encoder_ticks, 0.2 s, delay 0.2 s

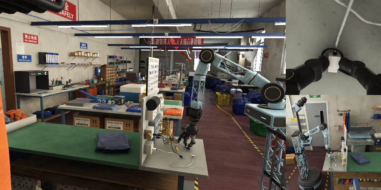R joints 25 57 -1 120 114 10 -74, 560 -209 40, 17 7 -98, 41 -91 1, 15, tips 0 -19 176, 30 95 176, 0 20 178, -30 94 176. Torso joints 711. Base. Camera 876 1412 702, 4 -99 -15, -100 -5 3
2338,2692,2033,3418,3344,2157,1206,15,0,-19,176,30,95,176,0,20,178,-30,94,176,711,0,0,2048

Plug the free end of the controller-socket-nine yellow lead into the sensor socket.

2336,2689,2026,3436,3334,2137,1227,0,0,-2,168,30,95,177,0,-8,166,-30,94,176,711,0,0,2048
